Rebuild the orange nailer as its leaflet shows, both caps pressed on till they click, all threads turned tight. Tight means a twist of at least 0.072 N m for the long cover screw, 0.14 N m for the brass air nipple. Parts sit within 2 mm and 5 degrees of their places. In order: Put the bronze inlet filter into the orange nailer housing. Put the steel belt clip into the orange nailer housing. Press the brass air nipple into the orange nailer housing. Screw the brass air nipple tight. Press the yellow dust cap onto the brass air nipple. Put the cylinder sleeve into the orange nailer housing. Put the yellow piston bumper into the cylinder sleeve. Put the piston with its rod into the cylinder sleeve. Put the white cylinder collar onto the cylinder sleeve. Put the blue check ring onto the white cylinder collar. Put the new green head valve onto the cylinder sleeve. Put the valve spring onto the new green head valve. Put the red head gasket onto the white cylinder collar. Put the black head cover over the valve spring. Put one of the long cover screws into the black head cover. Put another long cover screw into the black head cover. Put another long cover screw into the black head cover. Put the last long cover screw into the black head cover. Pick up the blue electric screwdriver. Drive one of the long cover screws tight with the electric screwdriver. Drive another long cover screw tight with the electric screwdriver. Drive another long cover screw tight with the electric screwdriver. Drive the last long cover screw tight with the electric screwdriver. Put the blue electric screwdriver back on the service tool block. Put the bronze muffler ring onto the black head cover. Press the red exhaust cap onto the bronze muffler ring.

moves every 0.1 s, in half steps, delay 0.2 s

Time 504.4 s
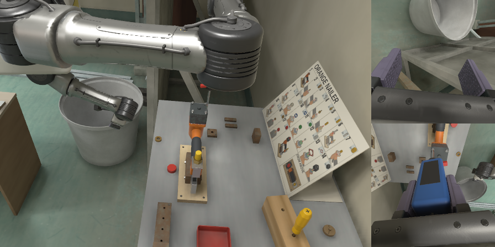C543 R529618443500600500403500478042e522562362 L443728506467572561527446580094e386658488

hold
R502502502
R502508502
R500510502
R500510500
R500510500
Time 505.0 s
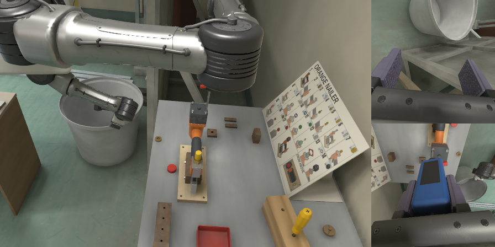C543 R529619443500600500403500478042e522563363 L443728506467572561527446580094e386658488

hold
hold
hold
R500508500
hold
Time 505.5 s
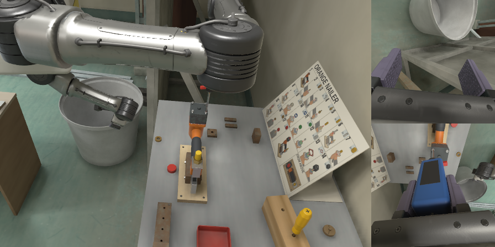C543 R529620443500600500403500478042e522563363 L443728506467572561527446580094e386658488

hold
hold
hold
R498508500
R498510500
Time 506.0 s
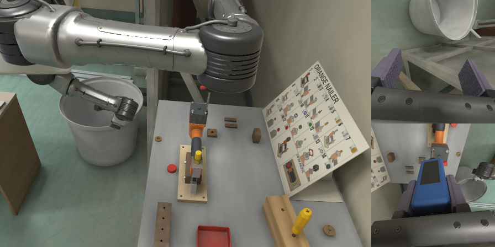C543 R529620443500600500403500477042e522563363 L443728506467572561527446580094e386658488

hold
hold
R500508500
hold
hold
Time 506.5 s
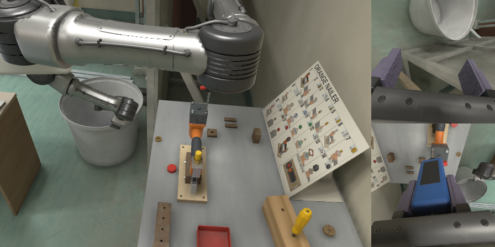C543 R529620443500600500403500477042e522564363 L443728506467572561527446580094e386658488

hold
R500508500
R500510500
hold
R498508500
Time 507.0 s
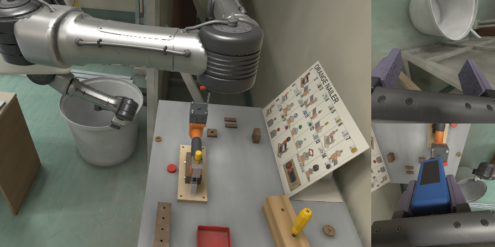C543 R529620443500600500403500477042e522564363 L443728506467572561527446580094e386658488

hold
hold
R500508500
R500510500
hold
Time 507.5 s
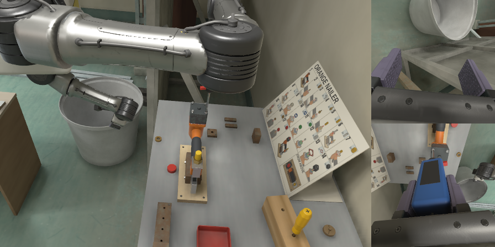C543 R529620443500600500403500478042e522564363 L443728506467572561527446580094e386658488

hold
hold
hold
hold
hold
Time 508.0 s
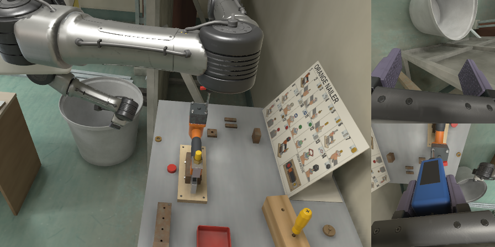C543 R529620443500600500403500477042e522564363 L443728506467572561527446580094e386658488

hold
hold
hold
R500510500
hold
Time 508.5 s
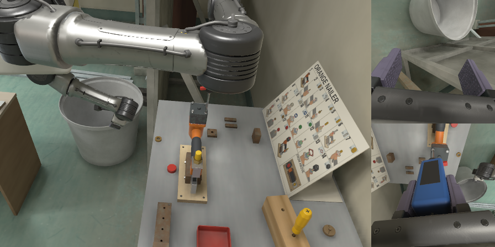C543 R529621443500600500403500477042e522564363 L443728506467572561527446580094e386658488

hold
hold
hold
hold
hold
